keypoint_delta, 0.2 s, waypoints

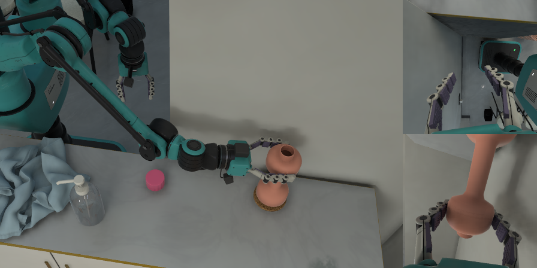R 277 960 624, 99 12 4, -4 0 100, 90. L -150 1042 908, 0 100 1, -99 0 -15, 72. Camera 1156, 4 81 59, 100 -5 0

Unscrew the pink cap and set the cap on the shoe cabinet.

R500501499500500485499500517 L500500500
